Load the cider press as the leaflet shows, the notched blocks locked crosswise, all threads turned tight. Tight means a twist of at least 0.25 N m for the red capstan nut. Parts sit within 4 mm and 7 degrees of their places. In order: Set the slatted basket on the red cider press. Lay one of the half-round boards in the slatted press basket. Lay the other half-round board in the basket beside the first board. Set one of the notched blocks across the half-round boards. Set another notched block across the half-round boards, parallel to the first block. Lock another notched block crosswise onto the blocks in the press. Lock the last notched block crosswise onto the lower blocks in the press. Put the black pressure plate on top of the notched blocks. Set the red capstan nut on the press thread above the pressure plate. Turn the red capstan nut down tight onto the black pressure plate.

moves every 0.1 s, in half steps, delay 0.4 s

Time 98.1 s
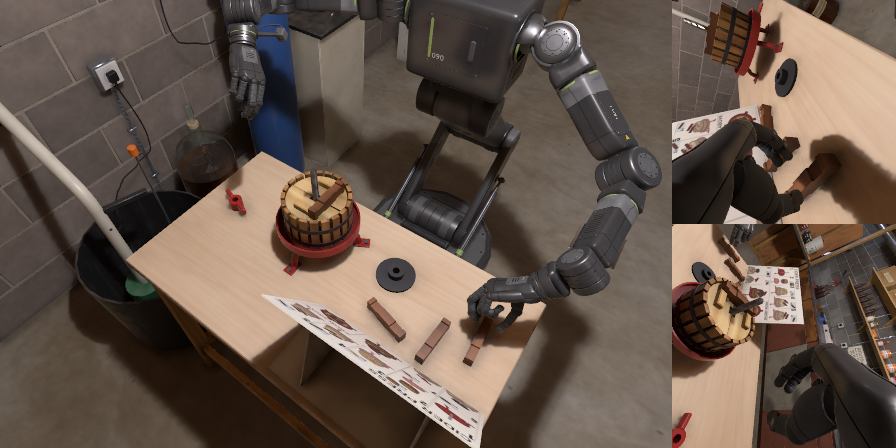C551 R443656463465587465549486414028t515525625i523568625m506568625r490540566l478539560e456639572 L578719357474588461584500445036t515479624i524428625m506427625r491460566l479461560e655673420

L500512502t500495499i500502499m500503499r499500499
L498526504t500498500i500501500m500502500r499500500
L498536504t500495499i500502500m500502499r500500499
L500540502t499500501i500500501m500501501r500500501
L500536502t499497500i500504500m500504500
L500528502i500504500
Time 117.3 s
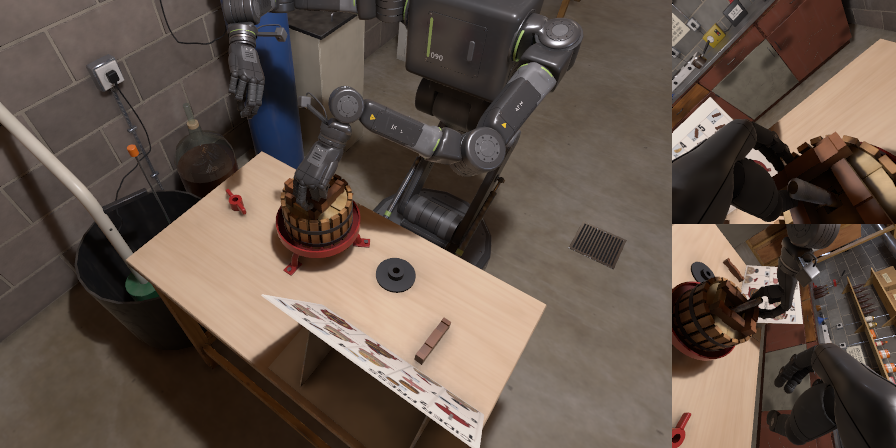C551 R442656463465587465549485414028t515525625i523568625m506568625r490540566l478539560e456638573 L483682415499600499563501578027t515475624i523433625m506433625r490458557l478459551e573662428

Lr500500502
hold
hold
L502480500
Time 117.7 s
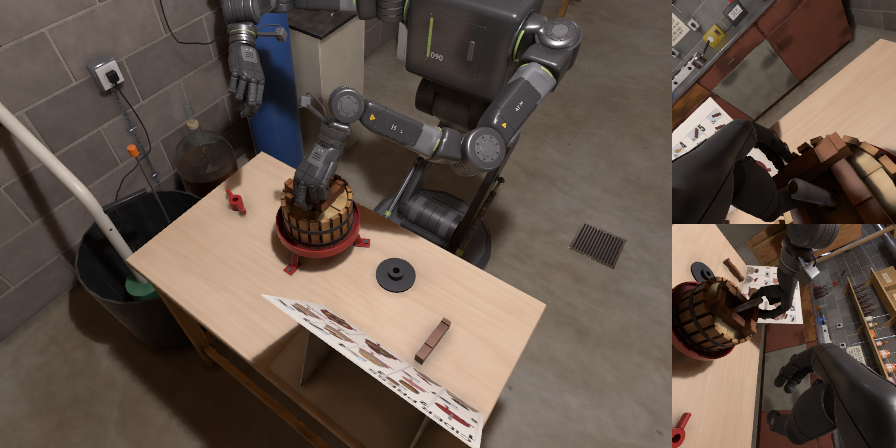C551 R442656463465587465549485414028t515525625i523568625m506568625r490540566l479539560e456638573 L483682415499600499563501578028t515475624i523432625m506432626r490460564l479461557e573662428

L504462500500498502500t500502500i500497500m500497500
L514444492498492504500t500504500i500496500m500496500
L530444481498484508500
L555478459498470514500e539510473
L575522442495456522500e565544470
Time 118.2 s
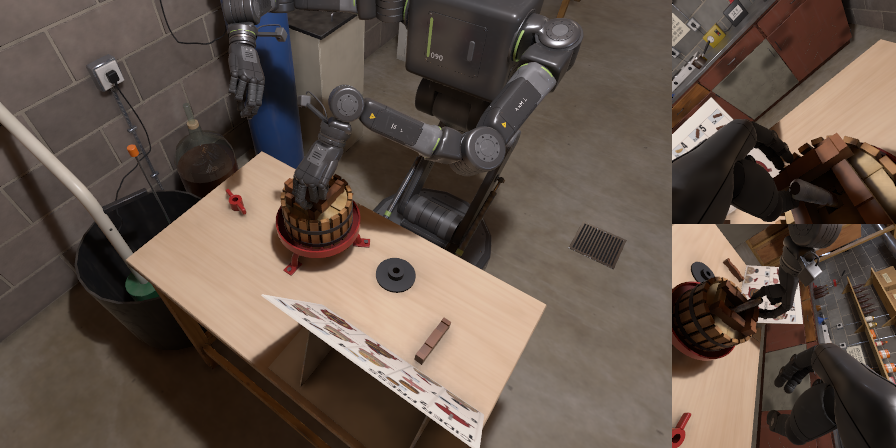C551 R442656463465587465549485414028t515525625i523568625m506568625r490540566l478539560e456638573 L483680415499600499563501578028t515475624i523432625m506432626r490460566l479461559e573662428

L588554432495448524500e577564474
L590560432495446524500
L588558432495448522500
L586556436495448522500
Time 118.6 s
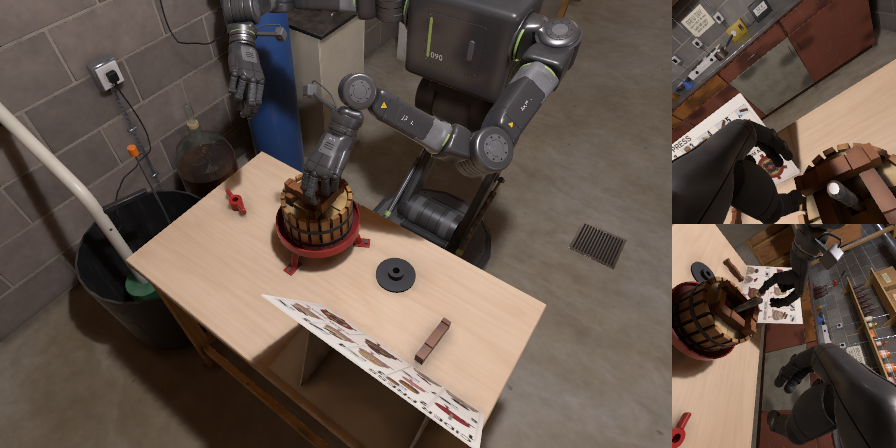C551 R442656463465587465549485414028t515525625i523568625m506568625r490540566l478539560e456638573 L490673410492600496550507586036t515479624i524428625m507428626r490460566l479461559e576660425

L586558434498448520500
L588560434500448518500e560540503
L586558434502450514500e552530503
L584556432504450512500e544526507
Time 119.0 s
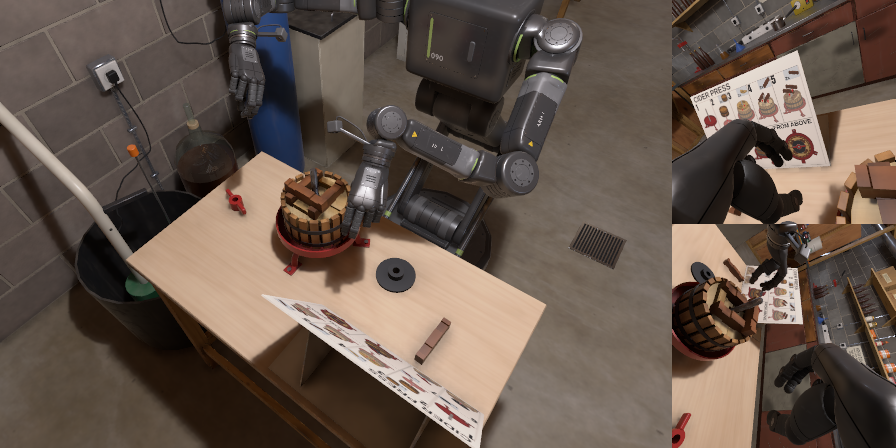C551 R442656463465587465549485414028t515525625i523568625m506568625r490540566l478539560e456638573 L507685395479597488514516598036t515479624i523428625m507428626r490460566l479461559e591673421

L584558432506450510500e536524509
L584558432508450510500e530520507
L584558432510450508500e524516505
L582554434510452508500e518510504
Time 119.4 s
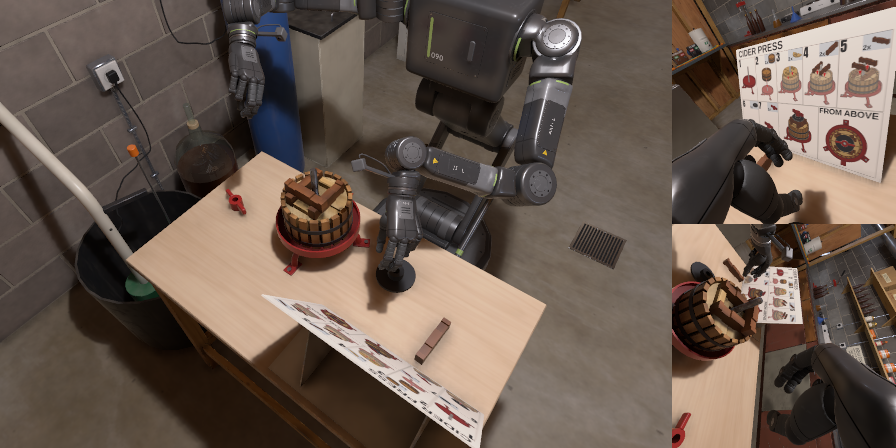C551 R442656463465587465549485414028t515525625i523568625m506568625r490540566l478539560e456638573 L523697382473594479477515596036t515479624i523428625m507428626r490460566l479461559e604682421

L578550438510454506500
L567544446508460506500
L549534461506472504500
L533520475502482502500
